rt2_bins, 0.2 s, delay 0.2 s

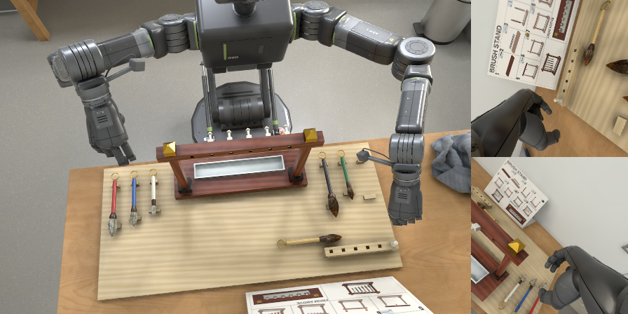R 522 -331 325, 0 0 -100, 99 17 0, 40, tips 15 19 124, 24 75 125, 6 74 125, -10 40 66, -21 39 59. L 702 357 130, 8 46 -88, -91 39 13, 20, tips 15 -22 125, 15 -71 125, 6 -43 74, -10 -41 66, -22 -40 59. Base. Camera 919 -103 1090, -41 3 -91, 11 99 -2

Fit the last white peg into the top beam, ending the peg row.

0 128 128 128 128 128 128 148 128 128 128 128 128 128 128 128 128 128 128 128 128 128 128 145 124 117 118 118 152 203 128 128 128 128 128 128 128 128 128 128 128 128 128 128 128 128 128 128
